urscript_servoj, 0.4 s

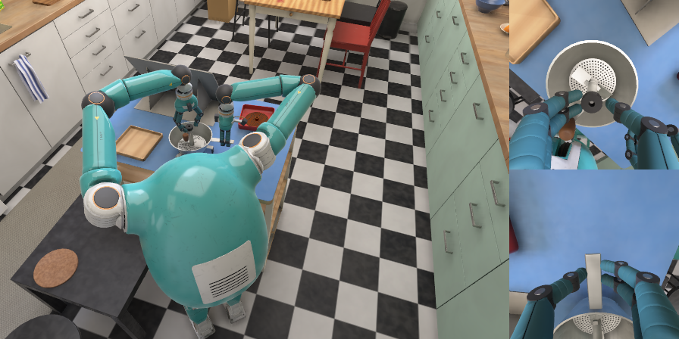R joints 93 91 -69 139 100 -83 -75, 330 -251 87, 1 1 -100, -81 58 -1, 17, tips 0 -18 145, 12 16 145, -12 16 146. L joints 125 20 -82 77 -70 86 -6, 421 -129 145, 0 -1 -100, 4 -100 1, 33, tips 0 25 145, 12 -25 147, -12 -25 147. Torso joints 452. Base. Camera -565 132 1031, 56 -33 -76, -47 -88 3
servoj([1.6243, 1.5845, -1.2060, 2.4178, 1.7487, -1.4416, -1.3109]) # right
rq_move(220) # right
set_thumb([0.000, -0.018, 0.145]) # right
set_index([0.012, 0.016, 0.145]) # right
set_middle([-0.012, 0.016, 0.146]) # right
servoj([2.1802, 0.3460, -1.4350, 1.3417, -1.2176, 1.4969, -0.0978]) # left
rq_move(188) # left
set_thumb([0.000, 0.025, 0.145]) # left
set_index([0.012, -0.025, 0.147]) # left
set_middle([-0.012, -0.025, 0.147]) # left
set_torso([0.452])
set_base([0.000, 0.000, 0.0000])

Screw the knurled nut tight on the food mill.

servoj([1.6238, 1.5834, -1.2066, 2.4167, 1.7485, -1.4418, -1.3116]) # right
rq_move(250) # right
set_thumb([0.000, -0.006, 0.140]) # right
set_index([0.012, 0.005, 0.140]) # right
set_middle([-0.012, 0.009, 0.144]) # right
servoj([2.2378, 0.3526, -1.5257, 1.3341, -1.1301, 1.4362, 0.8448]) # left
set_index([0.012, -0.024, 0.147]) # left
set_base([0.000, 0.000, 0.0001])
